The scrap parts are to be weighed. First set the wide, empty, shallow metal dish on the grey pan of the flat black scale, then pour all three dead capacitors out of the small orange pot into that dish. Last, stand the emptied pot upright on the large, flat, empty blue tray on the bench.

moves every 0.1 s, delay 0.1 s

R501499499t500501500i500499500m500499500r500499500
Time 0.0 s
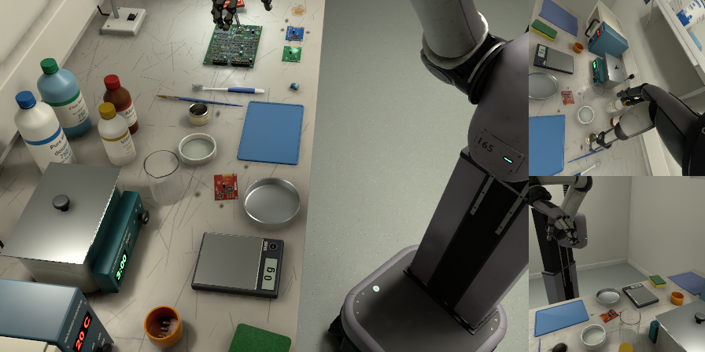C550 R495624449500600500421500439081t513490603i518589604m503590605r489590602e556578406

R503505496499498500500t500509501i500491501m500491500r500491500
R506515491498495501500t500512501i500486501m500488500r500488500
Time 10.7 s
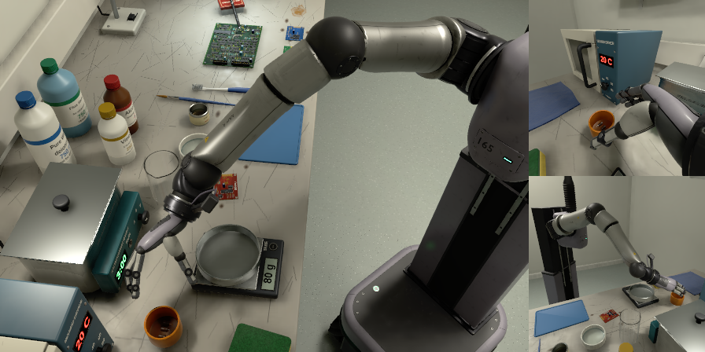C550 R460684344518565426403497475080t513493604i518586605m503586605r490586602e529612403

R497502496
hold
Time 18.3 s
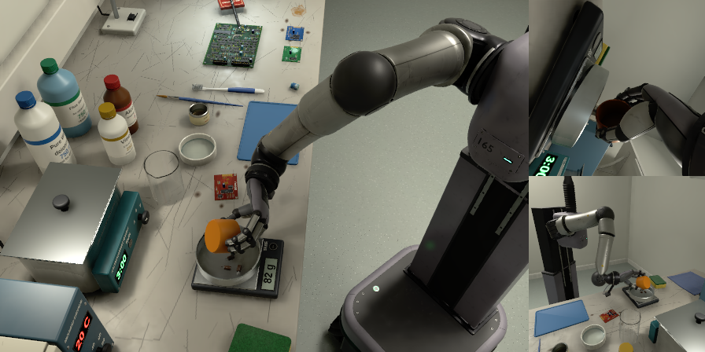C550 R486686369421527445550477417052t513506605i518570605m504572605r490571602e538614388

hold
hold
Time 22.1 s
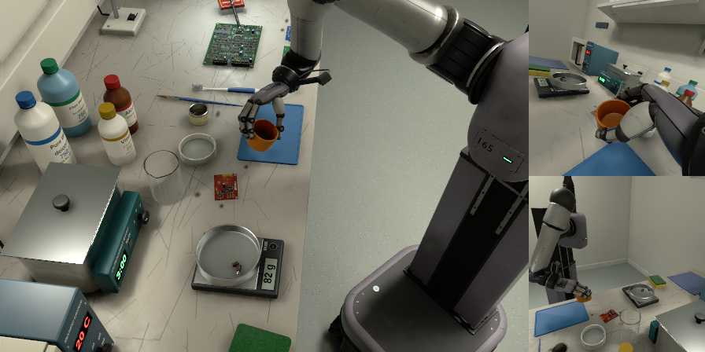C550 R503685434494575434411466469052t513506605i517570605m504572605r490571602e529598436

R507512529492509479500
R507518530492508480500
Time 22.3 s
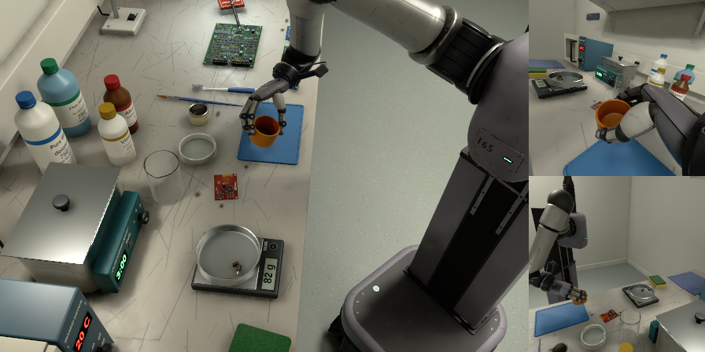C550 R504686438500572430406476475052t513506605i517570605m504572605r490571602e528600439

R507523530492507481500
R506522526494506485500
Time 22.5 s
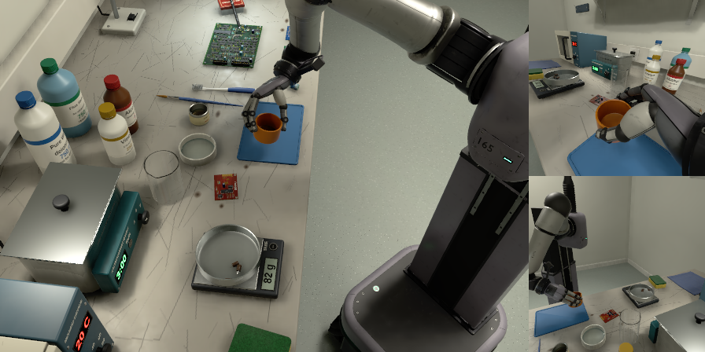C550 R505689443505568427403486481052t513506605i517570605m504572605r490571602e527603442

R505518520496504489500
R504511512498503494500
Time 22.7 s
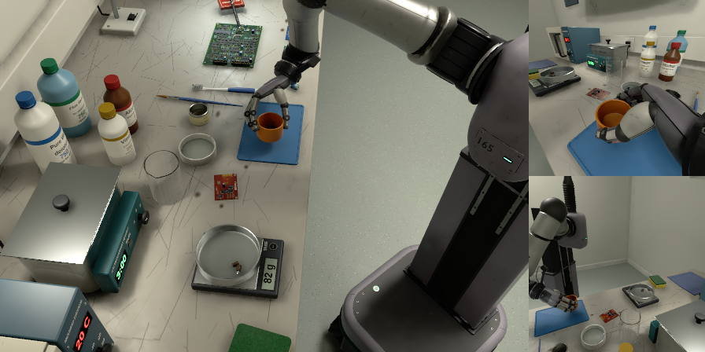C550 R506693448509564423401495484052t513506605i517570605m504572605r490571602e526607446

hold
hold
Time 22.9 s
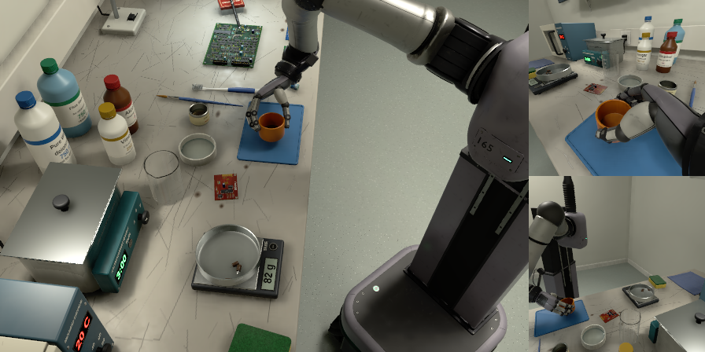C550 R507695450510562422401499486052t513506605i517570605m504572605r490571602e525609448

hold
hold
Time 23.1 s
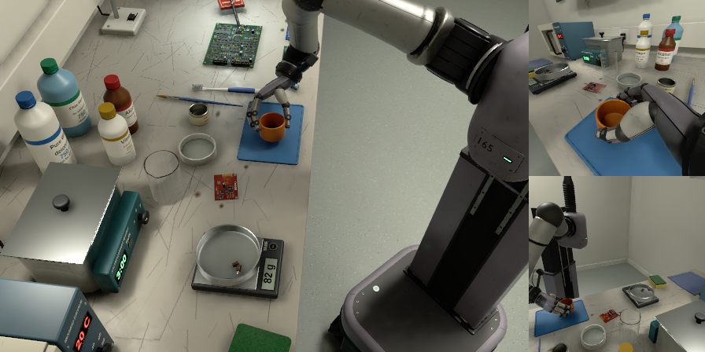C550 R507695451510562422401500487052t513506605i517570605m504572605r490571602e525610449

R500503499
R500506499
R500509499
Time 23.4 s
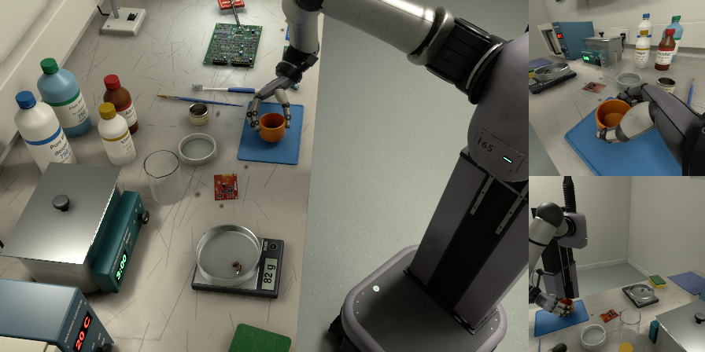C550 R507696451510562422401500487052t513506605i517570605m504572605r490571602e525610449

R501509499
R501507499
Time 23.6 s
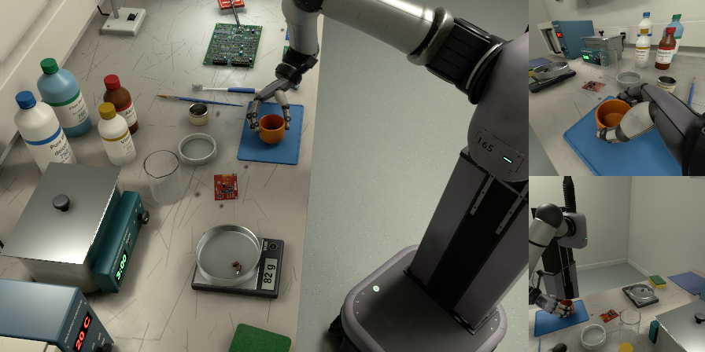C550 R507697451510562422401500487052t513506605i517570605m504572605r490571602e525611450

hold
hold
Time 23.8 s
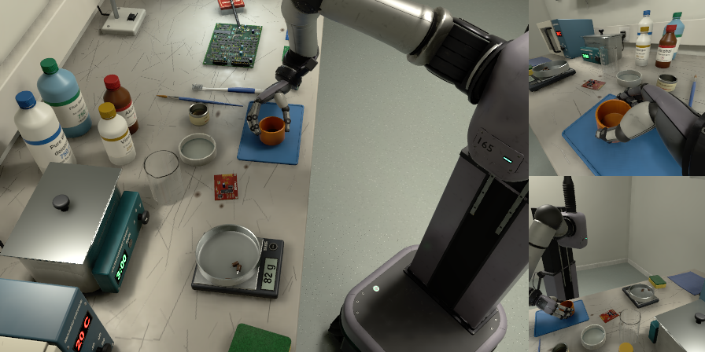C550 R507699451510562422401500487052t513506605i518570605m504572605r490571602e525612450

hold
hold
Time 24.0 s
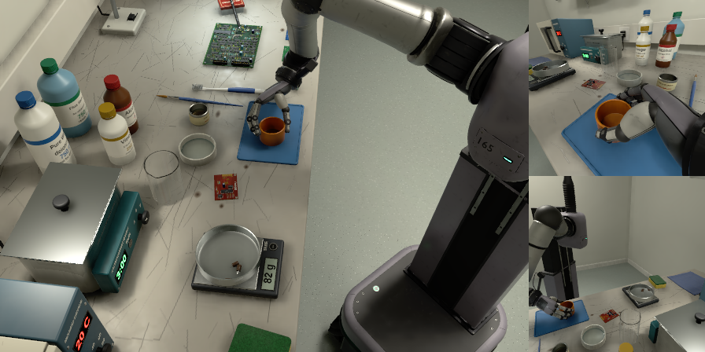C550 R507699451510562422401500487053t513506605i518570605m504572605r490571602e525612451

hold
R500499500t500507500i500496500m500498500r500499500
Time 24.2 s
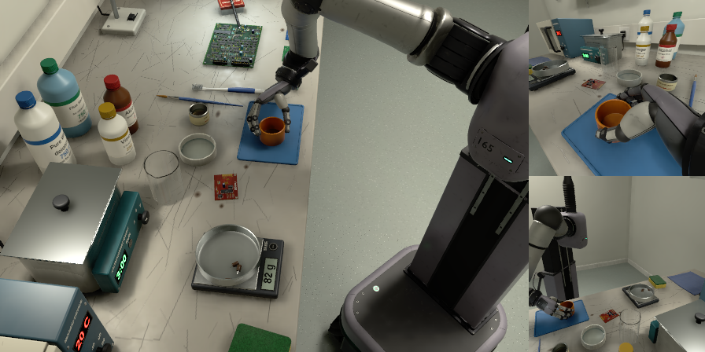C550 R507699451510562422401500487053t513506605i518570605m504572605r490571602e525612451

Rt500501500i500500501m500499500r500499500
R500498501t500499500i500502500m500502500r500502500
R500496502t500498500i500503500m500503500r500503500
R500488506t500497500i500504499m500504500r500504500
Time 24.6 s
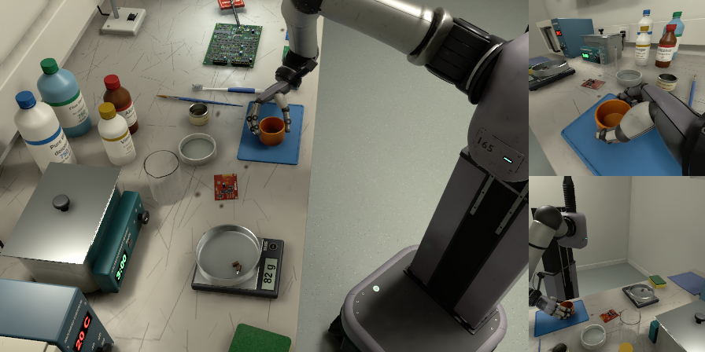C550 R507699451510562422401500487055t513504605i518571606m504573605r490571602e525612451

R499478511t500492500i500509500m500507500r500509500
R498462516t500488499i500512500m500512500r500514500
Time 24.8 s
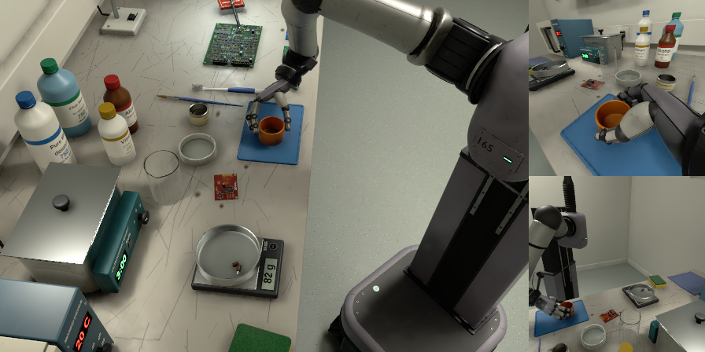C550 R507698452510562422401500487059t513503605i518573606m504575605r490574602e525612450

R498450520r500512500
R498443521i500506499
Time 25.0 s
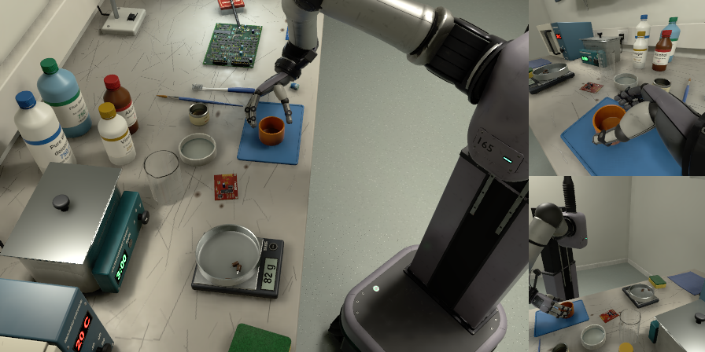C550 R507695453510562422401500487068t513498605i518578606m503579605r490579603e526609449

R498445519e511473494
R498455515e513474501
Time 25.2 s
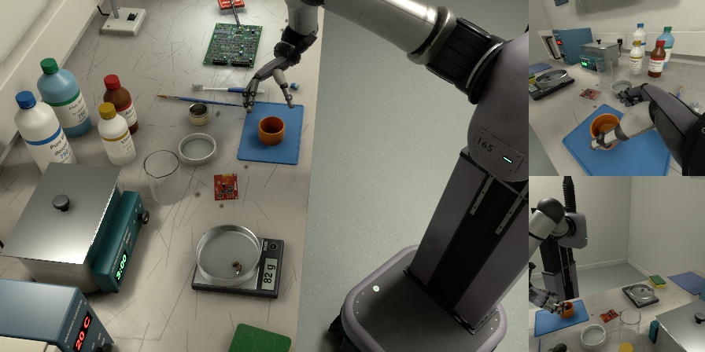C550 R506684458510562422401500487081t513491604i518586605m503587605r490588603e527605447

R499467511e512480504
R500480506
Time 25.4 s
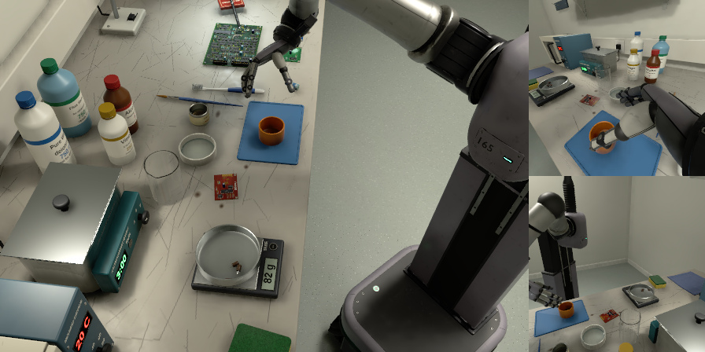C550 R506676461510562422401500487081t513491604i518587605m503587605r490588603e529601446

R500489503
hold
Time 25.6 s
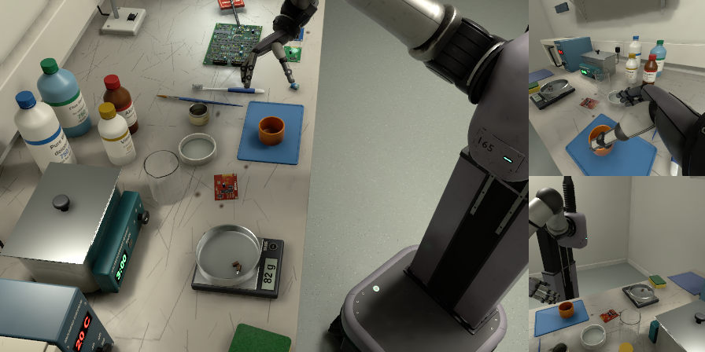C550 R505672462510562422401500487081t513491604i518587605m503587605r490588603e530598447

hold
hold
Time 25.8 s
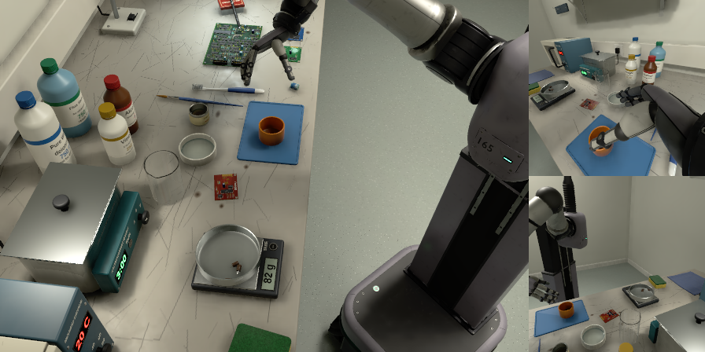C550 R505671462510562422401500487081t513491604i518587605m503587605r490588603e531598447

R501500499
hold
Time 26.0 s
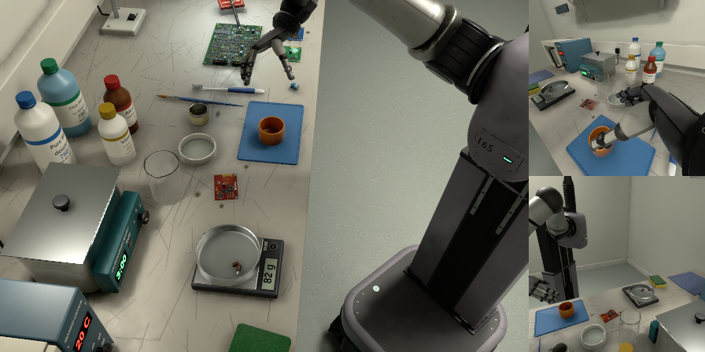C550 R505671462510562422401500487081t513491604i518587605m503587605r490588603e531598447

hold
R501500498
